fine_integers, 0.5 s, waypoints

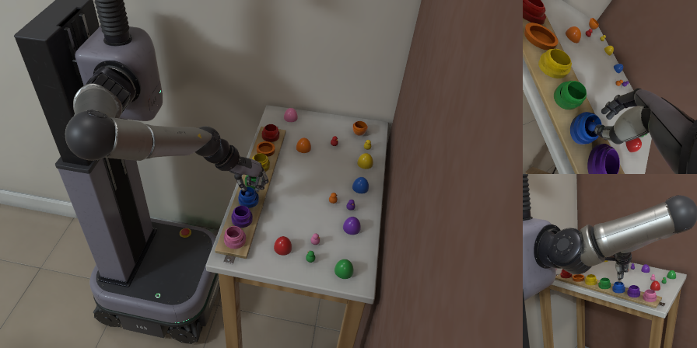R 420 -144 887, 4 0 -100, 94 33 4, 20, tips 12 23 105, 20 55 106, 6 55 105, -9 35 49. Base. Camera 646 -999 1796, -16 70 -70, 97 23 0
42018,-14385,88667,17977,25414,375,1957,1245,2263,10459,1980,5461,10552,553,5499,10488,-860,3530,4926,0,0,0

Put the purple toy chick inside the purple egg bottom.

62805,-10691,89364,20230,23903,48,2244,1249,2135,10456,1980,5712,10553,554,5629,10506,-855,3377,5557,-19,-16,0
